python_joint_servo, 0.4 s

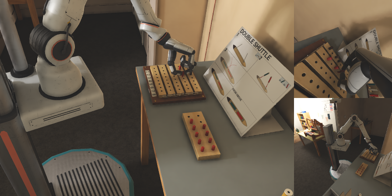R joints -16 34 118 -105 45 94, 619 -2 56, -5 -43 -90, 96 -26 7, 0, tips 25 51 154, 27 78 156, 9 64 89, -14 61 79, -31 60 72. Torso joints 578. Camera -36 -864 834, 35 67 -66, 89 -46 2
arm.servo_j([-0.277, 0.598, 2.068, -1.825, 0.793, 1.640])
arm.gripper.move(0.000)
arm.move_thumb(0.025, 0.051, 0.154)
arm.move_index(0.027, 0.078, 0.156)
arm.move_middle(0.009, 0.064, 0.089)
arm.move_ring(-0.014, 0.061, 0.079)
arm.move_little(-0.031, 0.060, 0.072)
torso.move(0.578)

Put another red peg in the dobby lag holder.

arm.servo_j([-0.260, 0.616, 2.060, -1.856, 0.784, 1.665])
arm.move_thumb(0.027, 0.062, 0.150)
arm.move_index(0.028, 0.067, 0.150)
arm.move_ring(-0.015, 0.061, 0.079)
